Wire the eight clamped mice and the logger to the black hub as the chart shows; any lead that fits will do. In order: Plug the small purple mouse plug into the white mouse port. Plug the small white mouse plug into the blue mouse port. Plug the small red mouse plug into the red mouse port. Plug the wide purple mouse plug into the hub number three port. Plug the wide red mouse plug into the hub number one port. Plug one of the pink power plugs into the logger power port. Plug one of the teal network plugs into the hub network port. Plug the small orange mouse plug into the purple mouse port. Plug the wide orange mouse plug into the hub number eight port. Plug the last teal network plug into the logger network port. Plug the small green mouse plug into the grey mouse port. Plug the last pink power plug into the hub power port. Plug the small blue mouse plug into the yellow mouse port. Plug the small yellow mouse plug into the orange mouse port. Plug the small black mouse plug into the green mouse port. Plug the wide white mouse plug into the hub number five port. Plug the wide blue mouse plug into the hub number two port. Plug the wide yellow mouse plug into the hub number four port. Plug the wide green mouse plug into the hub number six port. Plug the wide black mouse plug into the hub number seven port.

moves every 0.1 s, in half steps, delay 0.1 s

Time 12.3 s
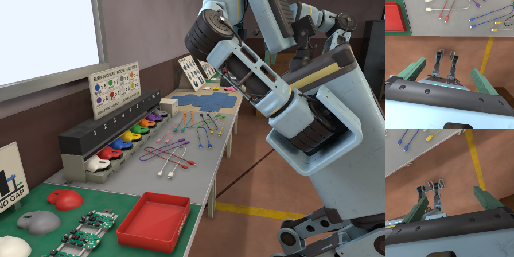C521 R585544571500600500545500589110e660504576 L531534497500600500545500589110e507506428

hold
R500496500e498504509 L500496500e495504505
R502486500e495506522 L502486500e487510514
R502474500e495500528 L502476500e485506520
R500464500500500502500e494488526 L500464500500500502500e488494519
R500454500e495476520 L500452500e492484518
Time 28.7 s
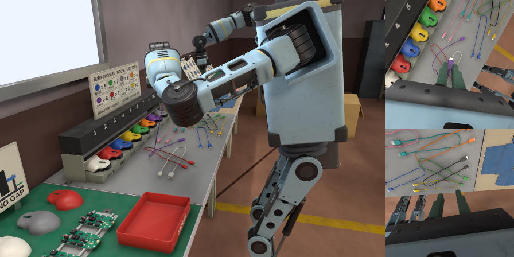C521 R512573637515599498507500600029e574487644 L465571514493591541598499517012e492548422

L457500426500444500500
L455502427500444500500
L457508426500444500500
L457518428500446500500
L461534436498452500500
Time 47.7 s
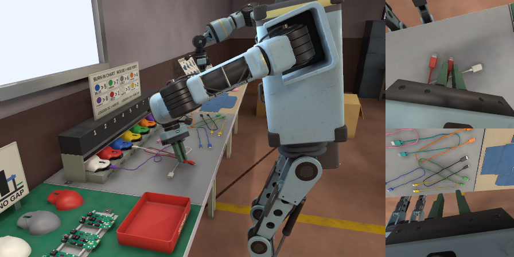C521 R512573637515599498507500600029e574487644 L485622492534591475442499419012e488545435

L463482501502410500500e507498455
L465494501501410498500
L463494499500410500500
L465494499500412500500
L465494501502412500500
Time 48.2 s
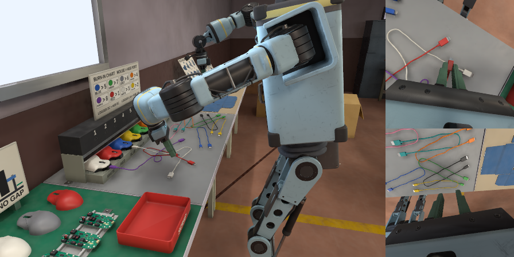C521 R512573637515599498507500600029e574487644 L475618492541591508520499402012e491546422

L463492501500410500500e518496448
L465494499500410500500e518492448
L465492499500410500500
L465494501502410500500
L463494501502412500500
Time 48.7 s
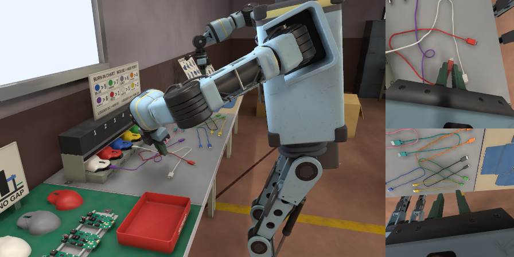C521 R512573637515599498507500600029e574487644 L466616492522591536586500449012e496545409

L465494501500410500500
L465492501500412500500
L468494502502414500500e517518487
L467494500500414500500e522538499
L465494501500410500500e515538509
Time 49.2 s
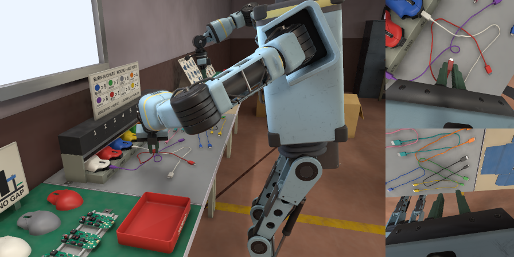C521 R512573637515599498507500600029e574487644 L456614493488591540596500527012e501549405

L463494499500408500500
L463496501500410500500
L457496502500410500500
L451502504500412500500
L448512507500436500500
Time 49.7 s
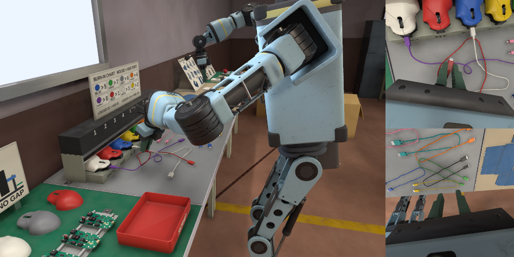C521 R512573637515599499507500600029e574487644 L446613493462591519545500589012e500557415

L447520511500468500500
L461518508
L483508504
L498502500
hold
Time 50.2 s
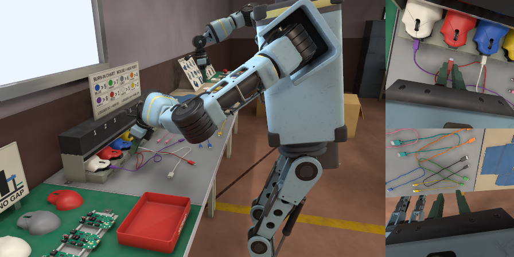C521 R512573637515599499507500600029e574487644 L436616495459591510524500597012e498559423

hold
hold
L492510502
L484518504500498500500
L481522505
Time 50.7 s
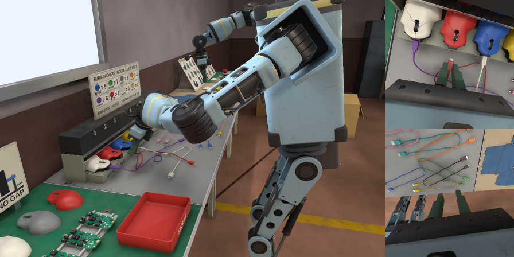C521 R512573637515599499507500600029e574487644 L435618495459591510524500597012e498559424

L480518503
L481512505
L483504504
L484504504
L486506503
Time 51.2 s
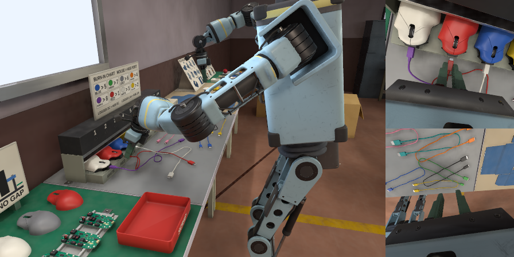C521 R512573637515599499507500600029e574487644 L430621496459591510524500597012e497560428

L481502505500498502500
L474500504e489490515
L480500503
L492500500
hold
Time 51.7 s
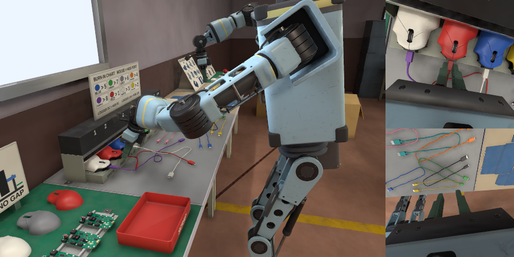C521 R512573637515599499507500600029e574487644 L428621497459591509523500597012e496559430

L496500501
hold
hold
L498500500500500500500
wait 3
L500500500
hold
hold
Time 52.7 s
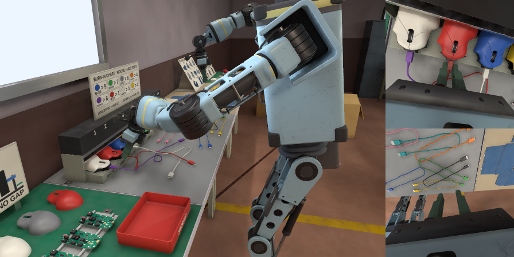C521 R512573637515599498507500600029e574487644 L428621497459591509523500597012e496559430

hold
L500500500500500500518
hold
hold
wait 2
L509484502500502500500
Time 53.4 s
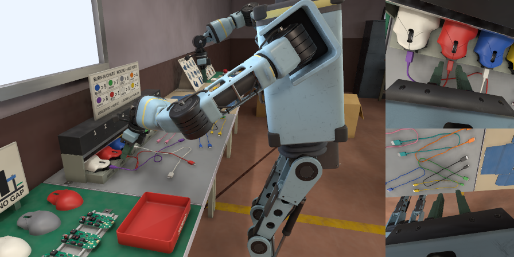C521 R512573637515599498507500600029e574487644 L428621497459591509523500597030e496559430

L519460503502506500500
L539454523500528500500
L560470559500558500500
L573488585500580500500
L573496595500588500500e489490515
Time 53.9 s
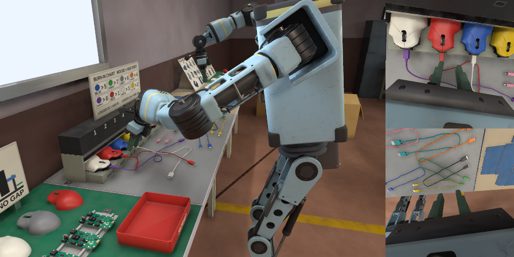C521 R512573637515599498507500600029e574487644 L439613505464591521550500586030e496557426

L574502597500590500500
L573504595500590500500
L573504595500590500500
L571502595498590500500
L572502597498588500500
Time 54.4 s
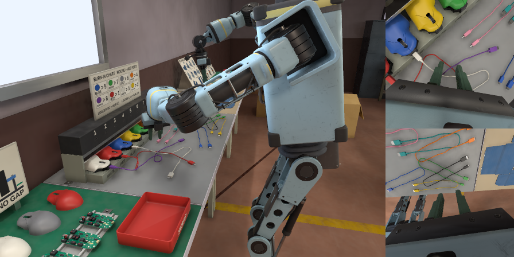C521 R512573637515599499507500600029e574487644 L459614530491591541598500521030e492555439

L572502597500588500500
L571504595500590500500
L571506594500590500500
L558518574500572502500
L536532547500544502500
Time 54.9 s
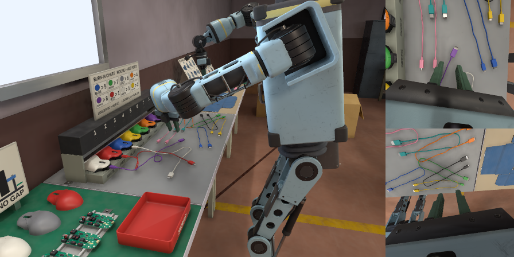C521 R512573637515599499507500600029e574487644 L478615556524591534582500443030e494553468

L517532518499520502500
L505516505
L498502500500502500500
L498500499
hold
